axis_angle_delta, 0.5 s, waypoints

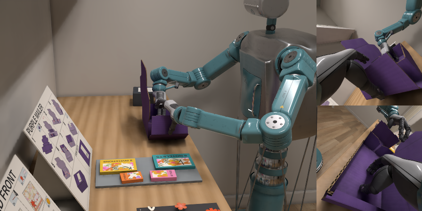R 498 -127 17, 0 0 -100, 17 99 0, 46, tips 15 16 124, 21 77 125, 4 77 125. L 519 69 106, 26 -61 -75, -28 69 -67, 96, tips 14 14 122, 21 -106 124, 4 -107 126. Base. Camera 763 1417 627, -15 -93 -32, -99 15 2

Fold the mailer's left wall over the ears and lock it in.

right position: -0.1 -0.1 -0.8; rotation: -0.86 0.51 -0.07 0.9; gripper: 5.1; thumb: -0.1 0.0 0.0; index: 0.0 0.4 0.1; middle: -0.1 0.2 0.1
left position: 0.0 2.3 -2.6; rotation: -0.96 0.30 -0.01 0.3; thumb: 0.3 -0.7 0.2; index: 0.0 0.0 0.1; middle: 0.0 0.0 0.0
base: 0.0 0.0 0.0
